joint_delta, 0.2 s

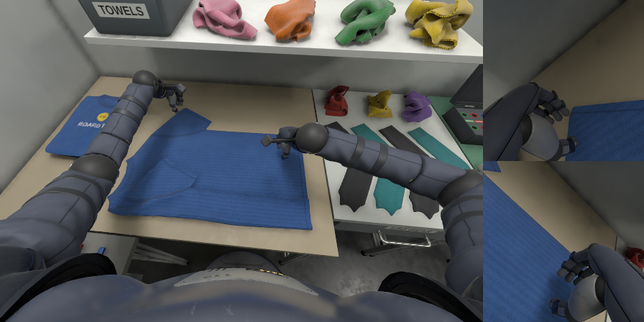R joints 56 42 -76 116 30 -76 68, 510 -119 67, 0 0 -100, 99 11 0, 33, tips 15 23 124, 21 71 125, 4 71 126, -13 71 122, -28 73 109. L joints 49 25 -28 58 33 -59 6, 729 308 55, 4 1 -100, -100 5 -4, 32, tips 15 -23 124, 21 -70 125, 4 -70 126, -12 -71 122, -27 -73 110. Torso joints 703. Base. Head 3 57. Camera 120 4 601, 54 3 -84, 5 -100 0

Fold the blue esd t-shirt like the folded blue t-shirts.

R520517505442532543473501t500500500i500500500m500501500r500500500l500500500 L516485497459501514487501t499500499m500500500r500500500l500500500 B500500500
